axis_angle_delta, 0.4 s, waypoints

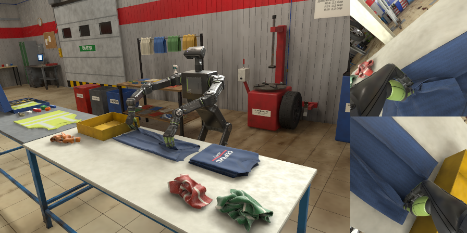R 586 -247 39, -51 0 -86, 86 -1 -51, 0, tips 15 41 125, 22 53 126, 4 52 126, -13 47 122, -27 49 110. L 714 233 41, 0 0 -100, -99 -13 0, 0, tips 15 -39 125, 22 -52 126, 5 -51 125, -12 -47 122, -27 -49 110. Base. Camera 1881 1355 729, -71 -64 -29, -65 76 -6

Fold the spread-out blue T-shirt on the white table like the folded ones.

right position: 1.4 0.0 -0.1; rotation: 0.01 -1.00 0.01 3.0; thumb: 0.6 3.8 -2.1; index: -0.2 -2.1 -1.0; middle: 0.1 -1.1 -0.7; ring: 0.0 0.0 0.0; little: 0.0 0.0 0.0
left thumb: 0.5 -3.8 -2.0; index: -0.4 2.3 -1.1; middle: 0.0 1.0 -0.6; ring: 0.0 0.0 0.0; little: 0.0 0.0 0.0
base: 0.0 0.0 0.0
